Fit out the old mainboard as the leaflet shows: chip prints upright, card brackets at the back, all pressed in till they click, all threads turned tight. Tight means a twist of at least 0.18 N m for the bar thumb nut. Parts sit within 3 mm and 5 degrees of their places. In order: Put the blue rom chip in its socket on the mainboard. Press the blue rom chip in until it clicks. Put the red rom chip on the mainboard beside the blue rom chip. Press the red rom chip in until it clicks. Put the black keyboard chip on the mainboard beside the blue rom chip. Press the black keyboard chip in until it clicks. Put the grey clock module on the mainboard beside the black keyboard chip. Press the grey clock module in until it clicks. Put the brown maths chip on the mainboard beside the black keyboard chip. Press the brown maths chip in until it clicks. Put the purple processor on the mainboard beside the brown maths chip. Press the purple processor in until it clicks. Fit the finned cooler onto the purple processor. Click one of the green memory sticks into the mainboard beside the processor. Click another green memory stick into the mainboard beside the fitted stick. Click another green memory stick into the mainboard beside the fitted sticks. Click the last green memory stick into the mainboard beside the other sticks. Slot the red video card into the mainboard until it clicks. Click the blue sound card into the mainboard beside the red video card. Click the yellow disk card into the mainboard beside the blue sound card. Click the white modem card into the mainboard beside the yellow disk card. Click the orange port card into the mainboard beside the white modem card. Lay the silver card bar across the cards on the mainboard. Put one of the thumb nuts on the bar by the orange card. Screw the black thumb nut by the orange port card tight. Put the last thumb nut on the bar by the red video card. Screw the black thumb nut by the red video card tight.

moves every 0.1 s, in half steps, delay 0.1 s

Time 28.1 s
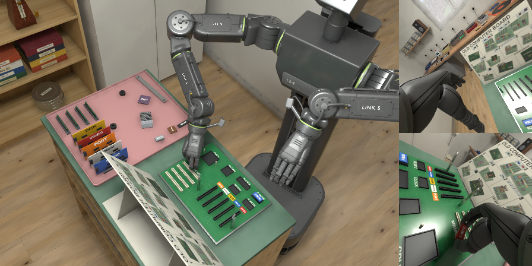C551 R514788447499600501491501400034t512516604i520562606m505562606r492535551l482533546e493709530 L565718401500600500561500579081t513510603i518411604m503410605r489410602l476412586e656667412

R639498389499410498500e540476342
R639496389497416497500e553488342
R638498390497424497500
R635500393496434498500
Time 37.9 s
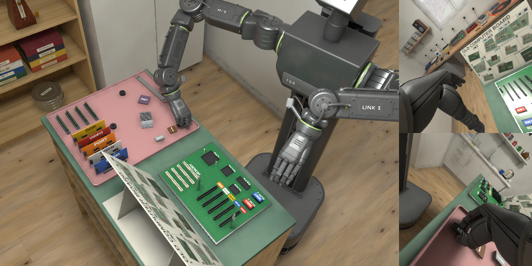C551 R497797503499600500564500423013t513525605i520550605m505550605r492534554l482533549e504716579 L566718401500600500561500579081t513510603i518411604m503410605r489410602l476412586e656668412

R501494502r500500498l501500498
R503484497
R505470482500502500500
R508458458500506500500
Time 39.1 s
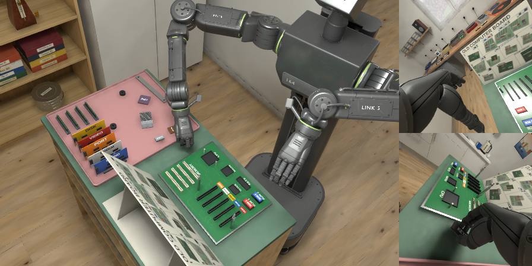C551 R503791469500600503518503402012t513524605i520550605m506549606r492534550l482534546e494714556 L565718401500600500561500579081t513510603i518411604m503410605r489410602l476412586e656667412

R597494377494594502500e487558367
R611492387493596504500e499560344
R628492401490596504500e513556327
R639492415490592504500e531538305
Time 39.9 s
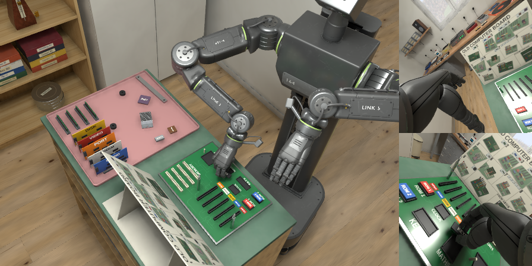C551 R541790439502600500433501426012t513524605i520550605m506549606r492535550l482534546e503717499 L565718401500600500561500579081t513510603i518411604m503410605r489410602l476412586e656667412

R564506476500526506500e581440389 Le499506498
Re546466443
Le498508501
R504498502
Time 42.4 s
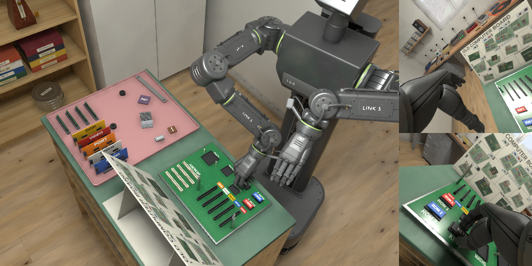C551 R551793435499600501425500434020t512522605i520555606m505554606r492534551l482534546e516707483 L566718401500600500561500579081t513510603i518411604m503410605r489410602l476412586e656668412

R501492502l500500502
R501486502t501504500i500496500m500496500r499499503l500499503
R501482504499506498500t500506500i500494500m500494500e504486499
R501484507497512497500t500506500i500494500m500494500e502480499
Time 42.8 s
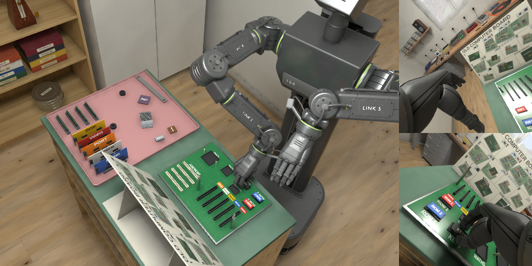C551 R552792435499600501424500435013t513526605i520552606m505552606r491534555l482533549e516706483 L566718401500600500561500579081t513510603i518411604m503410605r489410602l476412586e656668412

Rt500506500i500495500m500495500
R502494506t501506498i500496498m500497498
Rt502517494i498491497m499491496r500501498l500500499e505494496
R501502502t499500500i500499500m500499500r501500500l500500501e510490494
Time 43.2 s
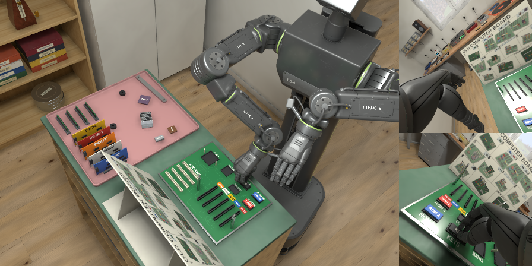C551 R552790435500600500421500438000t513536603i519545604m505545604r491534555l482533549e517704483 L566718401500600500561500579081t513510603i518411604m503410605r489410602l476412586e656667412

R500504503i501502501r500500501
R500508503t499495502r500500501
R500510503t500498501
R501512502
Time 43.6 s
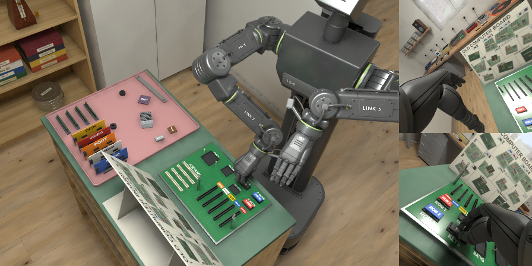C551 R552791435500600500421500438001t512532605i520546605m505546605r492534555l482533550e518703482 L566718401500600500561500579081t513510603i518411604m503410605r489410602l476412586e656668412

R501516502
R501518502i500501501m500501501
Rm500502501
Ri500502501
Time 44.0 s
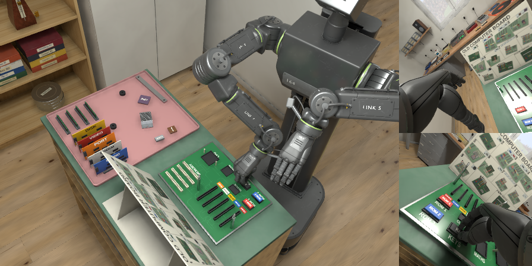C551 R552792435500600499421499438001t512532605i519545605m505545604r492534555l482533551e518704482 L566718401500600500561500579081t513510603i518411604m503410605r489410602l476412586e656668412

R501516504
Ri501504502m501503502
hold
Rt501501499i501505502m501504502
R501514504
R501504504i501506502m500504502
R497492505t500497501i501509502m500507502
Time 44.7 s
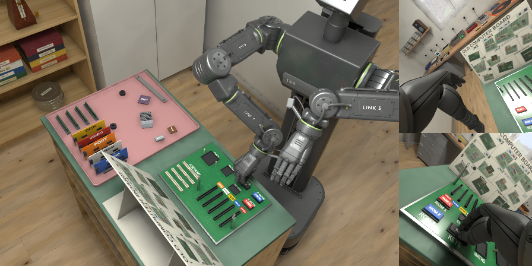C551 R552792435500600499421499438000t513533604i519544605m506545605r492534555l482533551e518704482 L566718401500600500561500579081t513510603i518411604m503410605r489410602l476412586e656668412

R477482513502496499500t500491501i501516501m500514502
R446474521502488499500t500487500i502523499m500520500e462466547
R408476535500472500500i500511499m500512499e432458586
R376484547500454500500i500501500m500502499e402480637
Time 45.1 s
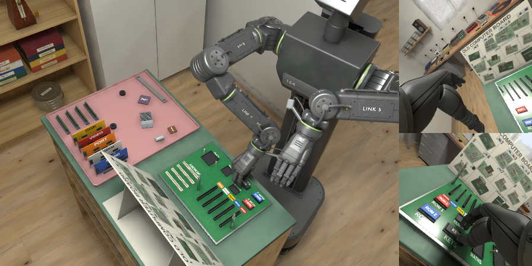C551 R547789436500600500423500436027t513523605i521563605m505562606r492534555l482533551e513700488 L566719401500600500561500579081t513510603i518411604m503410605r489410602l476412586e656668412

R356492557499438498500i499496500m500496500e386510685
R344498562499424498500i500496500m500496500e391540724
R341502570500416500500i500498500e415546737
R348502575500412500500i500499500e449540715
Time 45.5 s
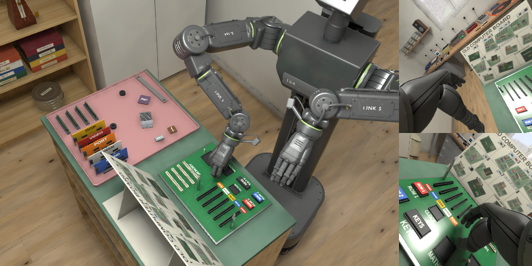C551 R525788444501600501448502414028t513519604i520560605m506560606r492534555l482533551e496703518 L566718401500600500561500579081t513510603i518411604m503410605r489410602l476412586e656667412

R372500570498422501500e476520667
R401498560496434501500e494498609
R423498549494446500500e503472558
R430498545496452501500e505464530
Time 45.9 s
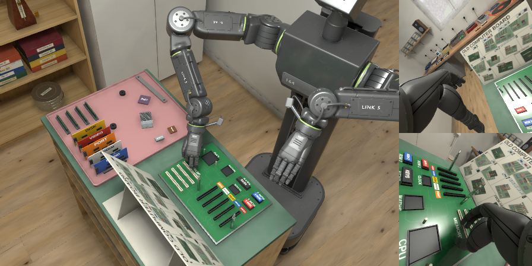C551 R506789455501600502487502401028t513519604i520559605m506560605r492534555l482533551e493704540 L565718401500600500561500579081t513510603i518411604m503410605r489410602l476412586e656667412

R432496547497456503500e505480536
R433496551497458503500e502522554
R435498557498456501500e504558577
R438498563499454498500e505572575
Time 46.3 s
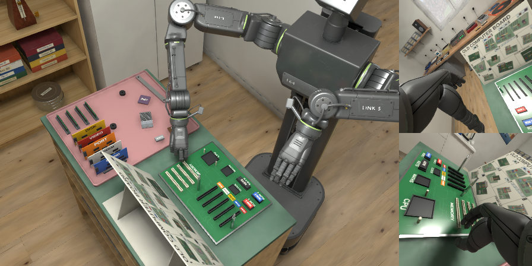C551 R495789462500600501511501401028t513519604i520559605m506560605r492534555l482533551e493704548 L566718401500600500561500579081t513510603i518411604m503410605r489410602l476412586e656667412

R427500580499448498500e511568570 Le496502498
R416500598497444500500
R416506598497452500500
R431514585497464500500
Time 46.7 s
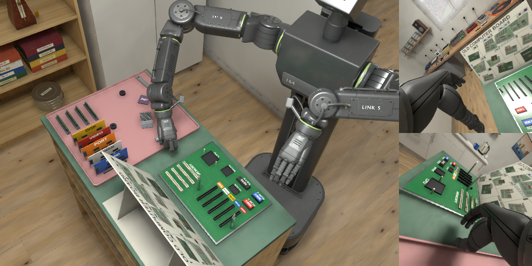C551 R483789474500600501537501407028t513519604i520559605m506560605r492534555l482533551e495714558 L565718401500600500561500579081t513510603i518411604m503410605r489410602l476412586e656667412

R454514557498478501500
R477510531
hold
hold
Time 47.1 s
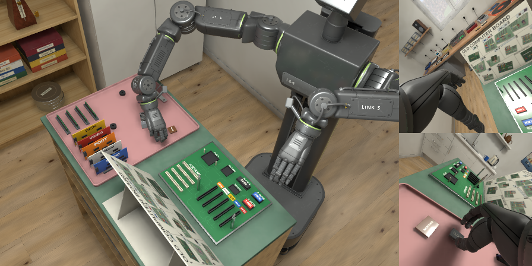C551 R475791483500600499548499412028t513519604i520559605m506560605r492534555l482533551e496716560 L565718401500600500561500579081t513510603i518411604m503410605r489410602l476412586e656667412

hold
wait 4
R504498499
hold
hold
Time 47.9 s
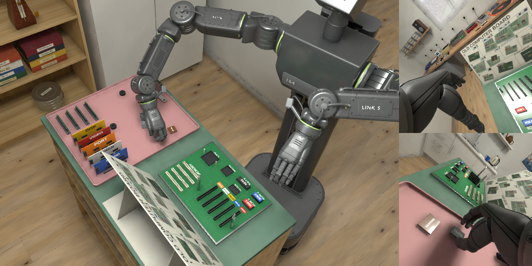C551 R475791483500600500548500412028t513519604i520559605m506560605r492534555l482533551e496716560 L565718401500600500561500579081t513510603i518411604m503410605r489410602l476412586e656667412

hold
R503506500
R503516500500498500500
R503522500
R502522499t500502500i500497500m500497500
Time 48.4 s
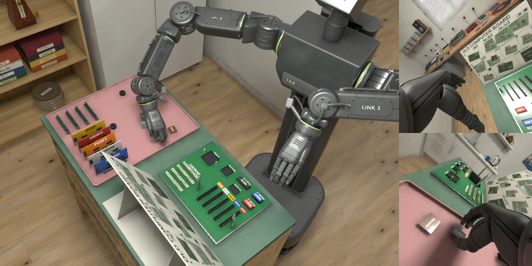C551 R475793483500600500549500413028t513519604i520559605m506560605r492534555l482533551e495716559 L565718401500600500561500579081t513510603i518411604m503410605r489410602l476412586e656667412

R503518500t500504500i500495500m500494500
R503514500i500495500
Rt500504501i500494500m500494500
R501504502i500494500m500494500
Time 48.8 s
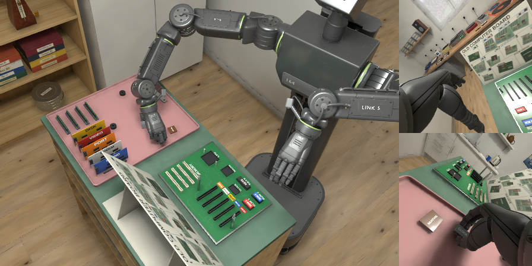C551 R475796483500600500549500413018t513523604i520554606m506553606r492534555l482533551e495717558 L565718401500600500561500579081t513510603i518411604m503410605r489410602l476412586e656667412

Rt500504500i500494500m500494500
Rt500503499i500498499m500499499
Rt500508498i499498499m500498498r500500499l501500498
Rr500500497
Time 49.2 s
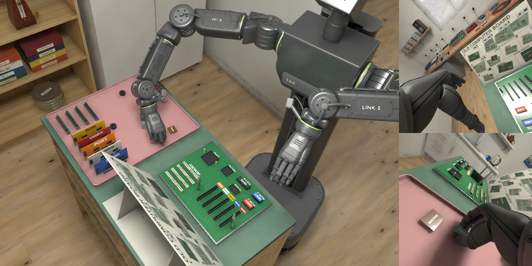C551 R475796483500600500549500413015t513523605i520551605m506551605r492534555l482533550e495718558 L566718401500600500561500579081t513510603i518411604m503410605r489410602l476412586e656667412

Rt501508498i499497499m499496499l501500498
Rr500500498l500500498
hold
R503490500i500496499r500501498l500500498
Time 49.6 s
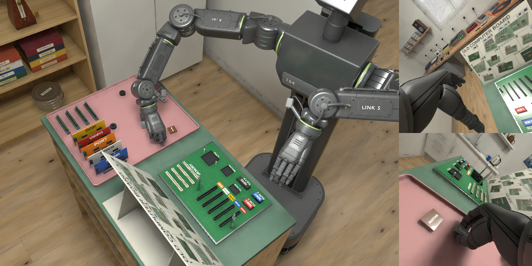C551 R475796483500600500549500413014t513524605i520551605m505551606r492534552l482533547e495718558 L565718401500600500561500579081t513510603i518411604m503410605r489410602l476412586e656667412

R506480498
R515462490
R530448476500504500500
R561450452502518499500e500476506
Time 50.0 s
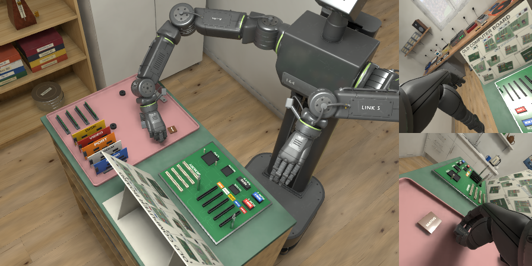C551 R476792482500600500549500413014t513524605i520551606m505551606r492535551l482533546e495716559 L565718401500600500561500579081t513510603i518411604m503410605r489410602l476412586e656667412

R591462428502536499500e496472493
R607480416500550500500e493468477 Le499498498
R610490414500560500500e491470465
R607496419497564500500e489484457
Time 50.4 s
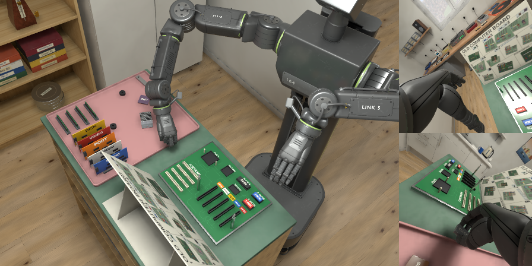C551 R490788470499600502528502404014t513524605i521551606m505551606r492535551l482533546e495712557 L566718401500600500561500579081t513510603i518411604m503410605r489410602l476412586e656667412

R604496422496566498500e489506451 Le496502501
R601496424496566498500e491530444 Le496500501
R603498420497574500500
R608498411496584501500
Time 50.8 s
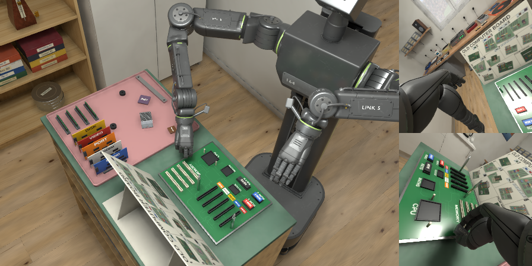C551 R506789459501600503494503400014t513524605i521551606m505551606r492535551l482533546e493714549 L565718401500600500561500579081t513510603i518411604m503410605r489410602l476412586e656667412

R617498400494594502500
R623498392493598504500e518550308
R629498392494594502500e541532283
R630500394495584504500e568498268
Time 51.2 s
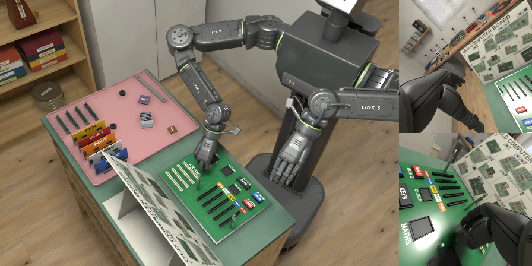C551 R524789443501600502447502415014t513524605i521551606m505551606r492535551l482533546e495721523 L565718401500600500561500579081t513510603i518411604m503410605r489410602l476412586e656667412

R621502404497570503500e585470284
R601506422498550504500e591456319
R570508446498532504500e573462377
R540506470
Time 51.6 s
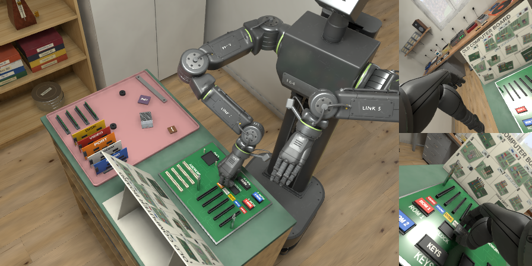C551 R541790430501600500423501436014t513524605i521551606m505551606r492535551l482533546e507717493 L566718401500600500561500579081t513510603i518411604m503410605r489410602l476412586e656667412

hold
Rt500507499i499496499l500501499
hold
hold
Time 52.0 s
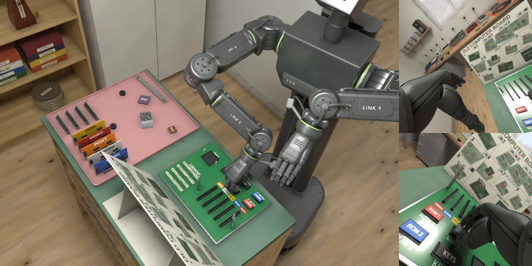C551 R543791428500600500421500438014t513524605i520551606m505551606r492535551l482534545e510716489 L566718401500600500561500579081t513510603i518411604m503410605r489410602l476412586e656667412

hold
hold
hold
R498500504
hold
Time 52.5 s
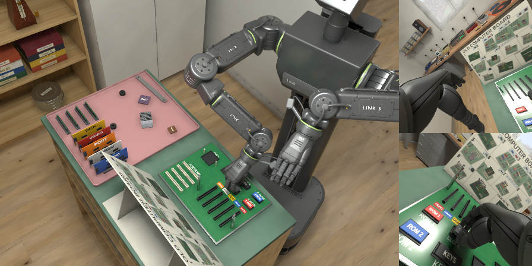C551 R543791428500600500421500438014t512524605i520551606m505551606r492535551l482534545e510716489 L566718401500600500561500579081t513510603i518411604m503410605r489410602l476412586e656667412

hold
hold
R500498503
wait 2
R501502502
R500508500e506492492
